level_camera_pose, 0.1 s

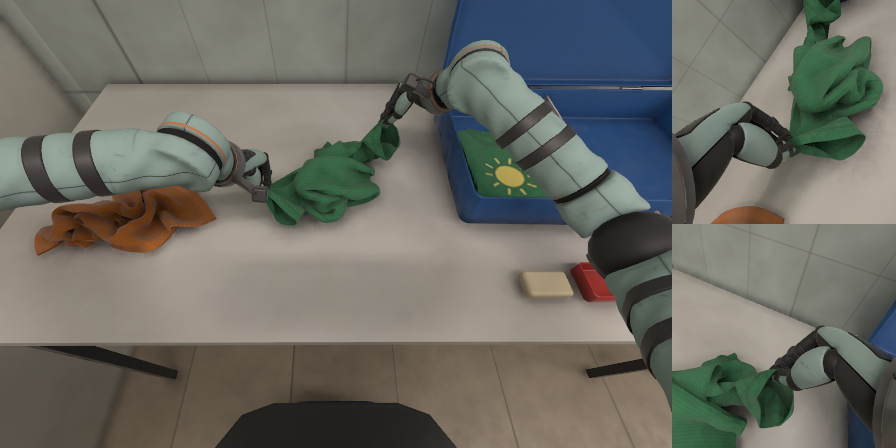R 95 373 485, -50 87 0, 0 0 100, 0, tips 11 35 104, 18 39 104, 3 38 105. L -135 415 346, 0 100 0, -23 0 -97, 0, tips 14 -38 102, 17 -49 106, 3 -43 103. Base. Head 0 44. Camera 496, 0 84 55, 100 0 0
R524593371450587500500500600000t500500500i500500500m500500500 L466604336500600500477500403000t500500500i500500500m500500500 B500500500 E500500

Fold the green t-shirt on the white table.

Rt505530483i496480489m501490494 L466603337500600500475500403000t503478488i499521490m501506497
